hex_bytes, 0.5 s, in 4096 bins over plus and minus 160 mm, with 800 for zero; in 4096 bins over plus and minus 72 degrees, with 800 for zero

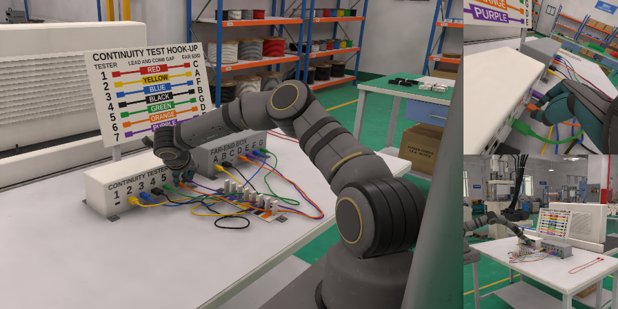R -124 486 1001, -31 91 29, 70 1 71, 0, tips 13 31 104, 13 49 105, 5 37 53. Base. Camera 525, 1 37 93, 100 -3 0

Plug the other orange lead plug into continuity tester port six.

8647D78327FC801818FFF800800800800800800800800800800800800
